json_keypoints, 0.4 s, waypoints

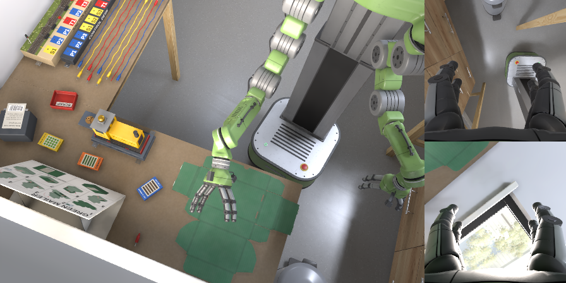R 798 -90 1054, 88 38 -30, -15 80 58, 126, tips 18 -74 147, 18 74 147, -18 74 147, -18 -74 147. L 363 386 918, 0 0 -100, 0 -100 0, 126, tips 18 74 147, 18 -74 147, -18 -74 147, -18 74 147. Base. Camera 1019 27 2281, -33 -19 -92, -55 84 2
{"right": {"points": [692.9, -135.5, 1089.9, 809.1, -148.6, 1012.1, 787.1, -31.5, 1096.7], "thumb": [18.4, -73.9, 146.6], "index": [18.4, 73.8, 146.7], "middle": [-18.4, 73.7, 146.7], "ring": [-18.4, -73.8, 146.7]}, "left": {"points": [363.3, 386.0, 1038.4, 363.0, 312.9, 918.4, 363.1, 459.0, 918.4], "thumb": [18.4, 74.0, 146.6], "index": [18.4, -74.1, 146.5], "middle": [-18.4, -74.1, 146.5], "ring": [-18.4, 74.1, 146.5]}, "base": [0.0, 0.0, 0.000]}

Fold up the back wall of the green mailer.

{"right": {"points": [682.2, -180.7, 1066.6, 789.9, -220.0, 985.4, 759.9, -78.9, 1008.9], "thumb": [18.4, -73.8, 146.7], "index": [18.4, 73.6, 146.7], "middle": [-18.4, 73.6, 146.7], "ring": [-18.4, -73.6, 146.7]}, "left": {"points": [362.9, 386.1, 1038.5, 362.8, 313.1, 918.5, 362.9, 459.2, 918.5]}, "base": [0.1, 0.0, 0.000]}
